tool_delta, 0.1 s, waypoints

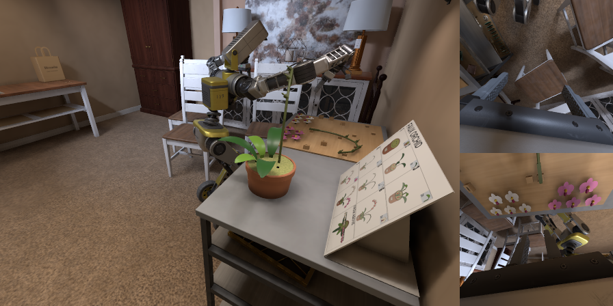R 474 229 1192, -36 87 35, -46 16 -87, 30. L 119 266 1715, 12 99 6, -44 0 90, 110. Base. Camera 1244, 0 46 89, 100 0 0

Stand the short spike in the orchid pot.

R528512519499497504500 L500500500500500500500 B499500500
